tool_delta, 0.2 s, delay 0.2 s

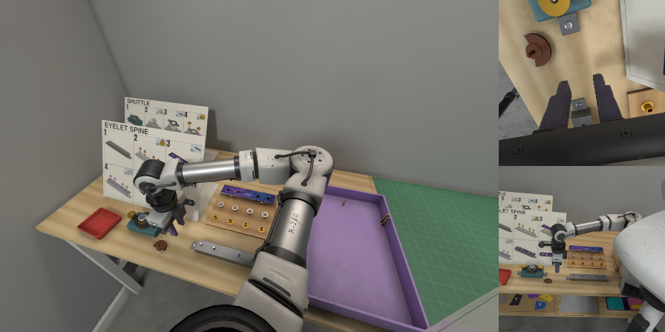R -227 530 318, 0 100 1, 29 -1 96, 28. Base. Camera 585, 0 65 76, 100 0 0

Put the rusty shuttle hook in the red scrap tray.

R538452501500500506500 B500500500
